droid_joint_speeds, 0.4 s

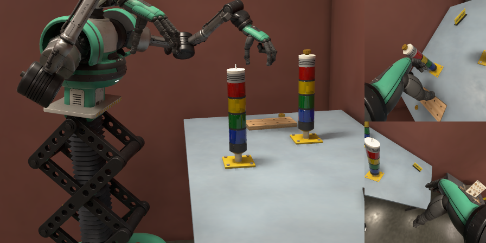R joints 29 73 29 120 82 -109 22, 379 -400 426, 0 1 -100, 100 0 0, 96, tips 15 -12 123, 21 106 124, 4 106 125, -13 107 122, -28 104 102. L joints 72 42 -43 95 58 -85 20, 599 192 295, 0 0 -100, -96 29 0, 68, tips 15 -5 124, 24 -88 126, 6 -88 125, -10 -41 66, -22 -39 59. Torso joints 237. Base. Camera 743 -1616 580, -23 94 -27, 97 23 -6

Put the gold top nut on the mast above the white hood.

[0.01, 0.01, 0.00, 0.00, 0.01, 0.00, 0.00, 0.00, 0.000, 0.000, 0.000, 0.000, 0.000, 0.000, 0.000, 0.000, 0.000, 0.000, 0.000, 0.000, 0.000, 0.000, 0.000, -0.26, 0.29, -0.01, -0.15, -0.12, 0.35, 0.08, 0.28, 0.000, 0.000, 0.000, 0.000, 0.000, 0.000, 0.000, 0.000, 0.000, 0.000, 0.000, 0.000, 0.000, 0.000, 0.000, -0.002, 0.000, 0.000, 0.000]
